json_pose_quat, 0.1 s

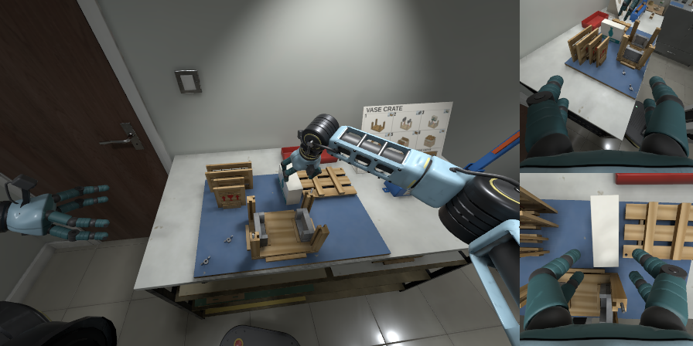R 588 -52 182, 30 10 -95, 29 -96 -1, 69, tips 18 -43 131, 19 43 131, -19 43 131, -19 -43 131. L 319 425 258, 52 -69 -50, -75 -66 12, 112, tips 19 66 131, 19 -66 131, -19 -66 131, -19 66 131. Base. Camera 133 14 643, 68 10 -72, 14 -99 0
{"right": {"position": [0.588, -0.052, 0.182], "rotation": [0.026, -0.976, -0.144, -0.158], "gripper": 0.069, "thumb": [0.018, -0.043, 0.131], "index": [0.019, 0.043, 0.131], "middle": [-0.019, 0.043, 0.131], "ring": [-0.019, -0.043, 0.131]}, "left": {"position": [0.319, 0.425, 0.258], "rotation": [0.253, 0.802, -0.329, 0.429], "gripper": 0.112, "thumb": [0.019, 0.066, 0.131], "index": [0.019, -0.066, 0.131], "middle": [-0.019, -0.066, 0.131], "ring": [-0.019, 0.066, 0.131]}, "base": [0.000, 0.000, 0.000]}

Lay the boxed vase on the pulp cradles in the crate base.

{"right": {"position": [0.629, -0.038, 0.155], "rotation": [0.027, -0.971, -0.148, -0.183], "gripper": 0.070, "ring": [-0.019, -0.044, 0.131]}, "left": {"position": [0.318, 0.425, 0.258], "rotation": [0.253, 0.802, -0.330, 0.430]}}
